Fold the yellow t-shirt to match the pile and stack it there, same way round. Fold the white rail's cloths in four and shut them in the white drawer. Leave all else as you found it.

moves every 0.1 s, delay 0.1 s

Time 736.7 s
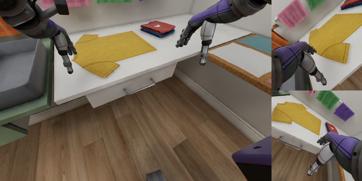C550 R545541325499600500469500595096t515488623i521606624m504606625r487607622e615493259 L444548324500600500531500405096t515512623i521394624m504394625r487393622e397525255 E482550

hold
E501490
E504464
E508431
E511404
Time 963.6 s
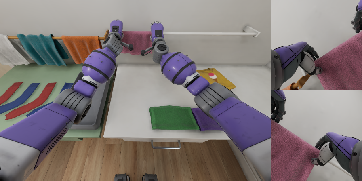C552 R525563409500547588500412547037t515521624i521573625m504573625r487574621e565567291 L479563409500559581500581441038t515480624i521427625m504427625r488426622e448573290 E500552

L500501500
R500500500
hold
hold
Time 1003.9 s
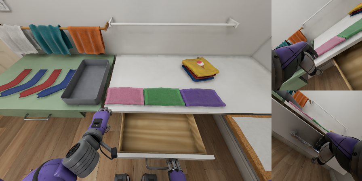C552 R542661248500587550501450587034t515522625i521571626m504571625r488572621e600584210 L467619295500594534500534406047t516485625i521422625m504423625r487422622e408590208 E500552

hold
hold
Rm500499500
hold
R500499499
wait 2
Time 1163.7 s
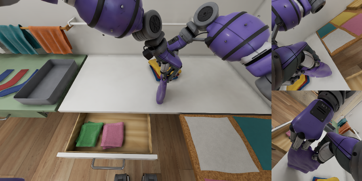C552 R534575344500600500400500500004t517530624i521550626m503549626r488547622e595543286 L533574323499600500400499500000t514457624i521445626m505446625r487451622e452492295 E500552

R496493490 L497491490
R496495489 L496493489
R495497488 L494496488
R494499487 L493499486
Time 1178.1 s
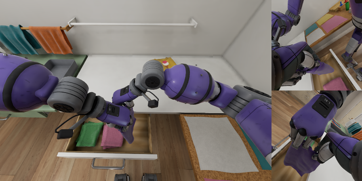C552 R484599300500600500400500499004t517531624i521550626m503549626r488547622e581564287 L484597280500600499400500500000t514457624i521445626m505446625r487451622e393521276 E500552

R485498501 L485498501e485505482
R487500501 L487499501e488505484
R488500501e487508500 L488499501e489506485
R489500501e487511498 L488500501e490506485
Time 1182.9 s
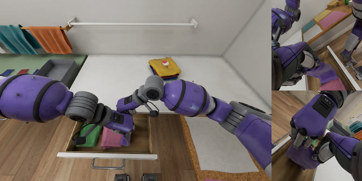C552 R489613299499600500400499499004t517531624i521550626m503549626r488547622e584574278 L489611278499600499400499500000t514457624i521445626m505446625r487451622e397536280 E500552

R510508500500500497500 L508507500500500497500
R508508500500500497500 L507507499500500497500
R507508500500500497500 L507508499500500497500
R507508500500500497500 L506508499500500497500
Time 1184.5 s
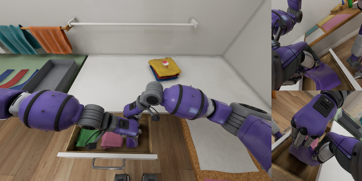C552 R498624298515599500401515499004t517530625i521550626m503549626r488547622e585574277 L497622278515599499401515500000t514457624i521445626m505446625r487451623e398548279 E500552

hold
hold
hold
hold
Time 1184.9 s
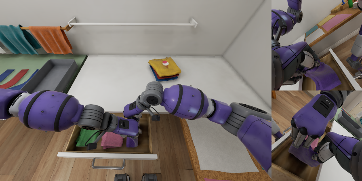C552 R498624298515599500401515499004t517530625i521550626m503549626r488547622e585574277 L497622278515599499401515500000t514457624i521445626m505446625r487451623e398548279 E500552

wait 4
R502503500 L502502500
R504505500 L504504500
R506507500 L505506500
R507508500 L505507500
R507509500 L506508499
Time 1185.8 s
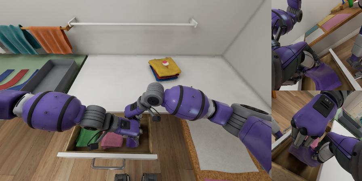C552 R499626298515599500401515499004t517530625i521550626m503549626r488547622e586575275 L499624278515599499401515500000t514457624i521445626m505446625r487451623e400550280 E500552

R506509500 L506509499
R505509500 L505510499
R505511500 L504511499
R504512500500501499500 L503511500
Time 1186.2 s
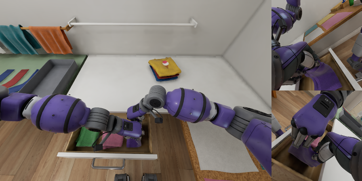C552 R502630298515599500401515499004t517530625i521550626m503549626r488547622e588576273 L501628278515599499401515500000t514457624i521445626m505446625r487451623e402554280 E500552

R503513500 L501512500500500499500
R501513500501500499500 L500513499
R501514500501500498500 L499515499500500498500
R501515500500500498500 L499515499
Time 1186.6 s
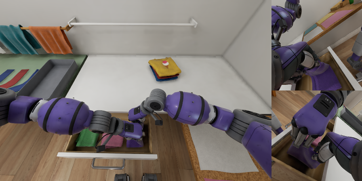C552 R503636298517599500401517500004t517530625i521550626m503549626r488547622e587577272 L502634278516599499401516500000t514457624i521445626m505446625r487451623e404558280 E500552

R500515500500500498500e496502502 L499515499500500498500
R498513500500500498500 L498514499500500498500
R497512500500500498500 L495513499500500498500
R494511500500500497500 L492511499500500497500
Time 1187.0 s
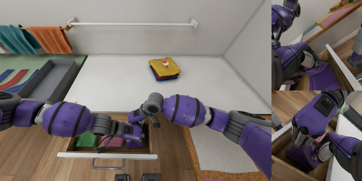C552 R502642298520598500402520500004t517530625i521550626m503549626r488547622e584579273 L501640277519598499402519500000t514457624i521445626m505446625r487450623e404560278 E500552

R491510500500500497500 L489510500500499497500
R489509501500500497500 L487510500500499498500
R489510500 L488510499500500498500
R491510500501500498500 L489510500500500498500
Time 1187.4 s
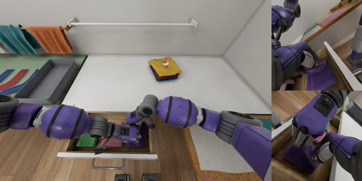C552 R499646298523597500403523500004t517530625i521550626m503549626r488547622e579581274 L497644277523597499403523500000t514457624i521445626m505446625r487450623e402560277 E500552

R493509500500500498500 L490510500500500498500
R494509501500500498500 L492509500
R494509501 L493509499500500499500
R495508500500500499500 L494509499
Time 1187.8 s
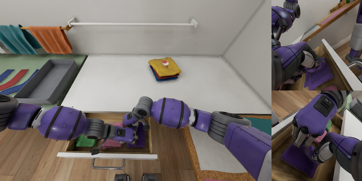C552 R496650298526597500403526500004t517530625i521550626m503549626r488547622e574583274 L494648277525597499403525500000t514457624i521445626m505446625r487450623e402560277 E500552

R496507500500500499500 L494508499500500499500
R497506500500500499500 L495507500
R497505500500500499500 L496506500500499499500
hold
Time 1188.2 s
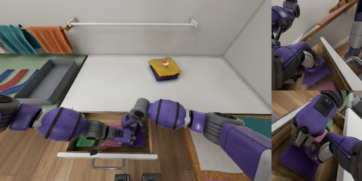C552 R494653298527596500404527500004t517530625i521550626m503549626r488547622e572584274 L492651277526596499404526500000t514457624i521445626m505446625r487450623e403560277 E500552

R500502500
L499500500
hold
R500499501
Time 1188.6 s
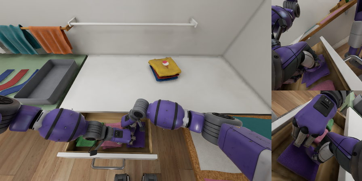C552 R493653297527596500404527500004t517530625i521550626m503549626r488547622e571585274 L491652277527596499404527500000t514457624i521445626m505446625r487450623e402561277 E500552

R501497501 L500497500
R502494501 L501494500
R503493501500500501500 L502492500500500501500
R503492501 L502492500
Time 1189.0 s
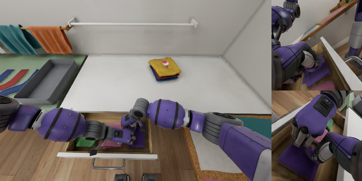C552 R494652298527596500404527500004t517530625i521550626m503549626r488547622e572584274 L492650277526596499404526500000t514457624i521445626m505446625r487450623e402560277 E500552

R504492501500500501500 L503492500500500501500
R504491500 L503491500500500501500
R504490500500500501500 L503490499500500502500
R504490501 L503490500
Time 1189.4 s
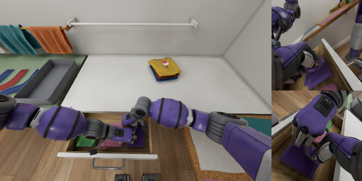C552 R495648297525597500403525500004t517530625i521550626m503549626r488547622e575583274 L493647277524597499403524500000t514457624i521445626m505446625r487450623e401558277 E500552

R505490501500500502500 L505489500500499501500
R505490501e510493502 L505489500500499502500
R506490500500500501500 L505489499500500502500
R506488501500500502500 L506488500
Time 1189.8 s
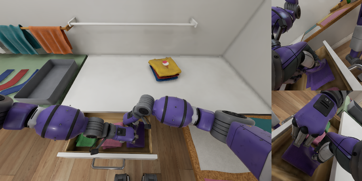C552 R497644298523597500403523500004t517530625i521550626m503549626r488547622e578581275 L495642277522598500402522500000t514457624i521445626m505446625r487450623e401558277 E500552

R507488501500500502500 L507487500500500502500
R507487500500500503500 L508486500500500503500
R508486500500500503500 L509486500500500503500
R508487501500500503500 L509487500500500503500
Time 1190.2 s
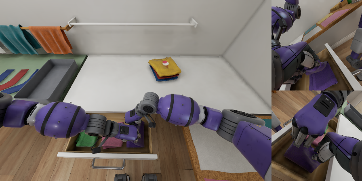C552 R500639298520598500402520500004t517530625i521550626m503549626r488547622e583579274 L498637277519598499402519500000t514457624i521445626m505446625r487450623e401557278 E500552

R509490501500500503500 L509489500500500503500
R510493500500500503500 L510491500500499502500
R512498500 L512497500500499501500
R513503500 L514503500500500501500
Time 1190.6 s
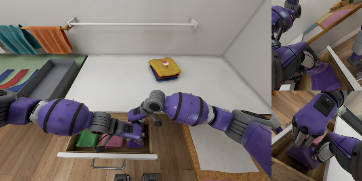C552 R504636298516599500401516500004t517530625i521550626m503549626r488547622e588577272 L503634277515599499401515500000t514457624i521445626m505446625r487450623e404558280 E500552

R511508500 L511508499
R506511501500500499500 L506511500500500499500
R502513500500500498500 L501514500500500498500
R500514500500500498500 L498515500500500498500
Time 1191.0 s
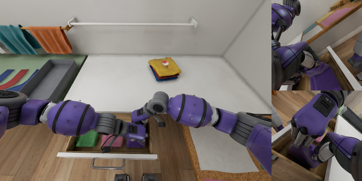C552 R507640298517599500401517500004t517530625i521550626m503549626r488547622e589577270 L505638277516599499401516500000t514457624i521445626m505446625r487451623e407562280 E500552

R499514500500500498500 L498515499500500497500
R498514500500500498500 L497515499
R496512500500500498500e492502503 L494513499500500498500
R494510500500500498500 L492511499500500498500
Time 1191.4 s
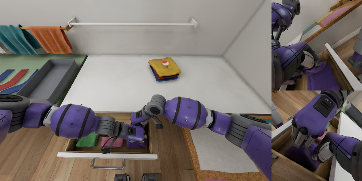C552 R505646298520598500402520500004t517530625i521550626m503549626r488547622e586580271 L504644277520598499402520500000t514457624i521445626m505446625r487450623e407564279 E500552

R491509501501500498500 L490510500500499497500
R490510500500500497500 L489510499500499497500
R490508500500500497500 L489509499
R491508500 L490508499500500498500
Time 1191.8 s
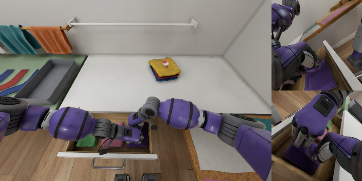C552 R501650298524597500403524500004t517530625i521550626m503549626r488547622e581582272 L500648277523597499403523500000t514457624i521445626m505446625r487450623e405564277 E500552

R493508500500500498500 L491508500
R493508500 L492508500500500499500
R494507500 L492508499500500499500
R494507500500500499500 L493507499
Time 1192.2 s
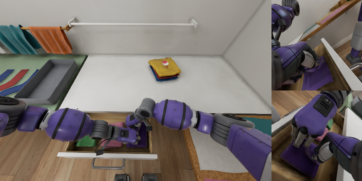C552 R499653297525597500403525500004t517530625i521550626m503549626r488547622e577583273 L497651277525597499403525500000t514457624i521445626m505446625r487450623e405564277 E500552

R495506500 L494507500500500499500
R496506501500500498500 L494506500
R496505500 L495505500500500499500
R496505500 L496505499500500499500
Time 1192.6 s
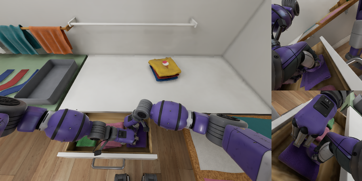C552 R497655297527596500404527500004t517530625i521550626m503549626r488547622e574585273 L494654277526596499404526500000t514457624i521445626m505446625r487450623e405563277 E500552

L497504499
hold
L500500500
hold
hold
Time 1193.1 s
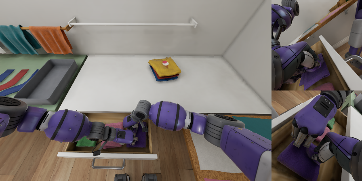C552 R496656297527596500404527500004t517530625i521550626m503549626r488547622e573585273 L494655277527596499404527500000t514457624i521445626m505446625r487450623e405564277 E500552

R499501500 L498501499
R497502500 L497502499
R496503500 L495504500
R495504501 L494505500
R495504501 L493505500
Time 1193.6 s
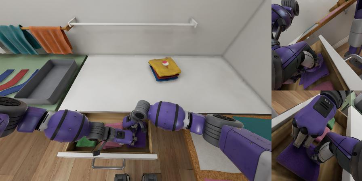C552 R495657297527596500404527500004t517530625i521550626m503549626r488547622e571586273 L493656277527596499404527500000t514457624i521445626m505446625r487450623e405564277 E500552

R494504500 L493505499
R494504500 L493505499
R495504500 L493505499
R496503500 L494504500
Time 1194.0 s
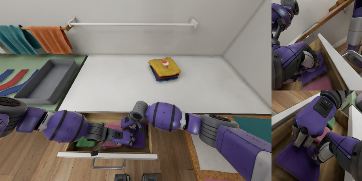C552 R492659297527596500404527500004t517530625i521550626m503549626r488547622e568587273 L490658277527596499404527500000t514457624i521445626m505446625r487450623e405563277 E500552

R496503501 L495503500
L497502499
L499501499500499500500
hold
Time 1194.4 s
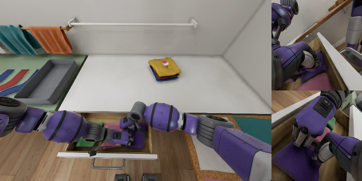C552 R491660297527596500404527500004t517530625i521550626m503549626r488547622e567587273 L488659277527596499404527500000t514457624i521445626m505446625r487450623e404564276 E500552

hold
Rt503541481r500501500 Lt506463479i498525488
Rt501532488i498485493m502495496r499506501 L499500500t504475487i499516492m500505496r500497499
Rt499510497i500506500m501510499r499514501 Lt502500497i500497498m499493499r500487500
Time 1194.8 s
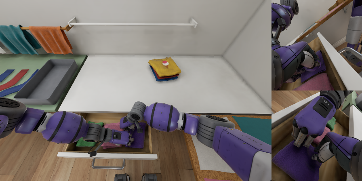C552 R491660297527596500404527500005t517530625i521550626m503550626r488548622e567587273 L488659277527596499404527500000t514457624i522445626m505445625r487449623e404564276 E500552

Rt497494499i500518500m501517500r499521500 Lt501518500i499487499m499487500r500484499
Rt497491500i500518500m500514499r501515500 Lt500522501i498484499m500485501r501488499
Rt497489500i499516498m500514499r501509499 Lt500521501i499487500m500489501r501491499
Rt499495500i499507499m500507499r501505500 Lt500508500i500495500m500496500
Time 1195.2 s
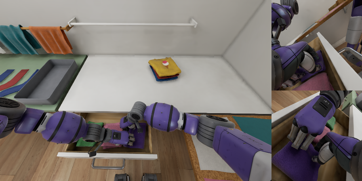C552 R491660298527596500404527500030t515524624i521570626m504568625r488568622e567587273 L488659277527596499404527500031t515476624i521430625m504430625r488432622e404564276 E500552

Rt500499500i500501500m500503500 Lt500501500
Rr500502500
Rt500501500
R499499500i500499500m500499500
L499500500
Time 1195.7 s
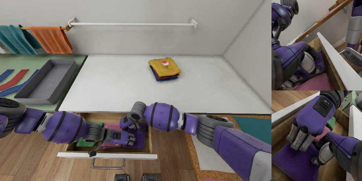C552 R491660298527596500404527500033t515523624i521571626m504571625r488571622e567587273 L488659277527596499404527500033t515477624i521429625m504429625r488430622e404564276 E500552

hold
R499500500 L499499500
hold
hold
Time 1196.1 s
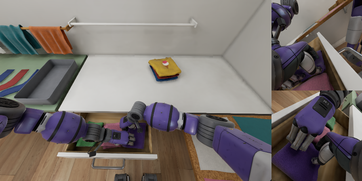C552 R491659298527596500404527500033t515523624i521571625m504570625r488571622e567587273 L488659277527596500404527500033t515477624i521429625m504429625r488430622e404563276 E500552

R499500500 L499500500
R497499501 L497499500
R494498501 L494498500
R492496501 L492496500
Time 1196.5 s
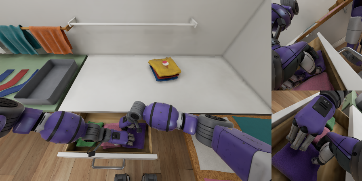C552 R489659298527596500404527500033t515523624i521571625m504570625r488571622e566587274 L486658277527596500404527499033t515477624i521429625m504429625r488430622e403563276 E500552

R491494500 L491494500
R491491500 L492491500
R492489501500500501500e498496506 L493489499500500501500
R494487501 L494487499
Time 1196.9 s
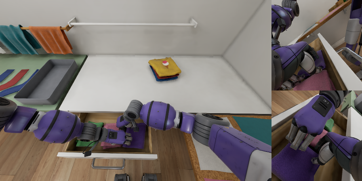C552 R485655298527596500404527500033t515523624i521571625m504570625r488571622e564586275 L483654277526597500403526500033t515477624i521429625m504429625r488430622e400558275 E500552

R496486500500500501500 L496486499500500501500
R498484500500500502500 L498485500500500502500
R500485500500500502500 L499485500
R501486501500500502500 L500486500500500502500
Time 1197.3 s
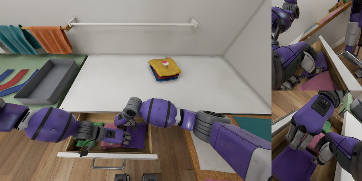C552 R485648298524597500403524500033t515523624i521571625m504570625r488571622e565585276 L482648277524597500403524499033t515477624i521429625m504429625r488430622e397553275 E500552

R500486501500500502500 L500486500500500502500
R500487501500500502500 L500487500500500502500
R501488501 L500488500500500502500
R501490501500500501500 L501490500
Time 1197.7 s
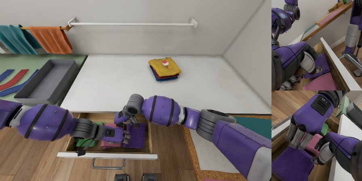C552 R485643299522598500402522500033t515523624i521571625m504570625r488571622e567583277 L482642277521598500402521499033t515477624i521429625m504429625r488430622e395549275 E500552

R501492501500500501500 L500492500499500501500
R500495500 L500495500
hold
hold
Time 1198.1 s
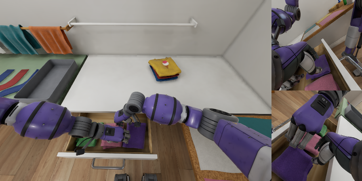C552 R485641299521598500402521500033t515523624i521571625m504570625r488571622e568583277 L482641277520598499402520499033t515477624i521429625m504429625r488430622e395547276 E500552

hold
R503494502500500501500t500496500i500504500m500504500r500504500 L498496499500498500500i500499500r500502500
R507487504500500503500 L496491498501496501500t501492499i500504500m500502500
R510482505500500503500i500503500 L494488497501495501500t500498500i500501500
R510481505500500503500e515490503 L493487497500494500500t500494499i500503500
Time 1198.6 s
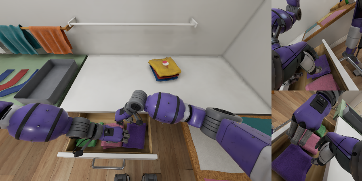C552 R488635300518598500402518499040t515519624i521574625m504574625r488575622e572581278 L480637276520598501402520494027t516473624i521431625m504431625r488431622e391547271 E500552

R511480505500500503500 L492486497500493499500t501485496i499508498m500505499
R512481505500500504500 L492487496500493500500t500498500i500502500m500501500
R514483504499500504500 L491489494500492500500t499506502i500498501
R514485503500500504500 L491491494500491500500
